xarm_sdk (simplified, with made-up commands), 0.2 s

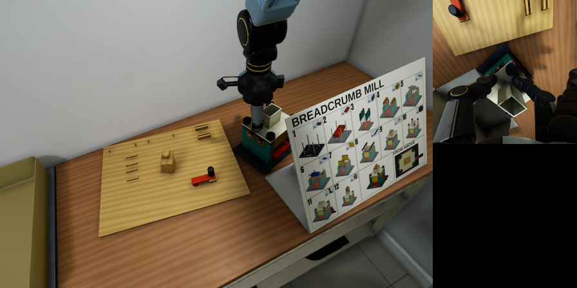R 671 -2 147, 6 -2 -100, 87 -50 6, 29, tips 0 -28 176, 30 125 157, 0 25 178, -30 125 156. Base. Camera 220 311 653, 62 -25 -74, -45 -89 -8
arm.set_servo_cartesian([671.3, -2.0, 147.4, 176.5, -0.4, 60.3])
arm.set_gripper_position(161)
arm.move_thumb(0.0, -27.6, 175.5)
arm.move_index(30.3, 124.9, 156.5)
arm.move_middle(0.0, 24.5, 178.0)
arm.move_ring(-30.3, 124.9, 156.4)
base.move(0.0, 0.0, 0.0)

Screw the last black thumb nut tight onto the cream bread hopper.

arm.set_servo_cartesian([686.1, 5.0, 146.6, 176.6, -0.3, 60.8])
arm.set_gripper_position(166)
arm.move_thumb(0.0, -27.1, 175.7)
arm.move_index(30.3, 125.0, 156.5)
arm.move_middle(0.0, 25.3, 177.7)
